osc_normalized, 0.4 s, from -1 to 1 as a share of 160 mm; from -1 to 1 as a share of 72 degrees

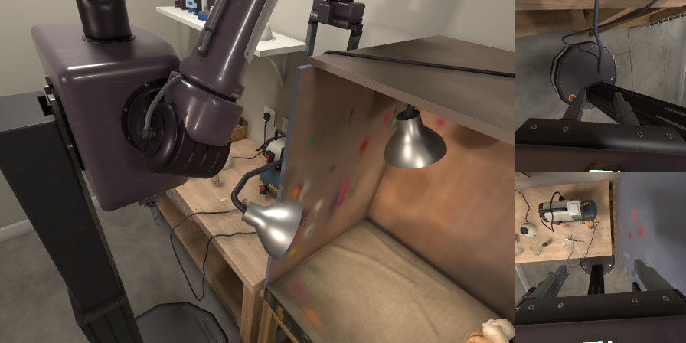R 515 -88 660, 0 0 -100, 0 -100 0, 110. L 142 252 11, -1 -57 -82, -29 -78 55, 45. Camera -73 -554 850, 52 61 -60, 79 -61 7

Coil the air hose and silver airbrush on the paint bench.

[-0.001, 0.002, 0.000, 0.000, 0.000, 0.000, -1.00, 0.178, 0.064, 0.361, 0.116, 0.057, 0.115, -0.36]
